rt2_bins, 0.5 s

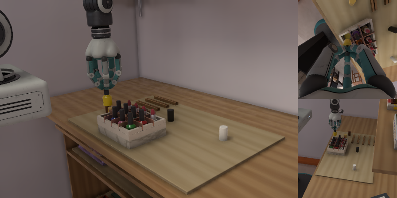R 407 101 1033, 0 0 -100, 21 -98 0, 10, tips 0 -13 146, 12 -4 146, 8 10 146, -8 11 146, -13 -4 146. Base. Camera -30 -739 1270, 56 78 -30, 80 -59 -5

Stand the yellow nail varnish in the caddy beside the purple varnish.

0 128 128 85 128 128 128 255 128 128 128 128 128 128 128 128 128 128 128 128 128 128 128 128 128 128
